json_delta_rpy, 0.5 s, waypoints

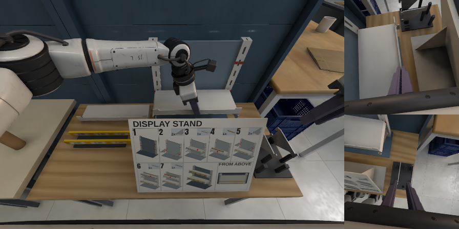R 381 -404 278, 17 0 -98, 1 -100 0, 28. L 505 -100 173, 2 -35 -94, -100 -2 -2, 3. Base. Head 0 51. Camera 146 0 591, 63 0 -78, 0 -100 0

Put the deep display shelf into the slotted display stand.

{"right": {"position": {"x": -0.3, "y": 0.1, "z": 0.2}, "rotation": {"roll": 0.0, "pitch": -0.1, "yaw": 0.0}}, "left": {"position": {"x": 1.3, "y": 0.2, "z": -8.8}, "rotation": {"roll": 0.0, "pitch": -1.0, "yaw": -0.1}, "grip": 0.00}, "head": {"pan": -0.1, "tilt": -0.1}}
